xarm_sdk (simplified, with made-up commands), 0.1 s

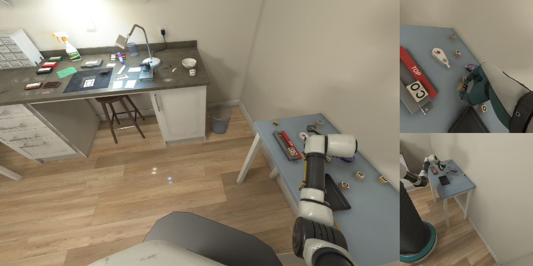R 591 -386 918, 6 -5 -100, 78 -63 8, 10, tips 15 30 124, 15 65 125, 7 45 63, -10 43 56, -22 42 51. Base. Head 18 50. Camera 68 20 1519, 61 20 -77, 31 -95 0
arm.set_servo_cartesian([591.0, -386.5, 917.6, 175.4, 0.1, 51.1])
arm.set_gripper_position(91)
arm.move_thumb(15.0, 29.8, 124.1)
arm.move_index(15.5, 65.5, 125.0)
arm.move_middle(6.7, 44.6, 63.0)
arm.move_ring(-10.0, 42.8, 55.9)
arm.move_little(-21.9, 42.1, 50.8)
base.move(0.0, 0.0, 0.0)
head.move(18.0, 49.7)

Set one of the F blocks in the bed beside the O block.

arm.set_servo_cartesian([615.4, -337.9, 917.8, 173.9, 0.4, 41.6])
arm.set_gripper_position(0)
arm.move_thumb(16.0, 43.0, 120.2)
arm.move_index(17.3, 52.6, 121.1)
arm.move_middle(6.7, 44.6, 62.9)
arm.move_ring(-10.6, 43.7, 56.1)
arm.move_little(-21.5, 41.8, 51.2)
base.move(0.1, 0.0, 0.0)
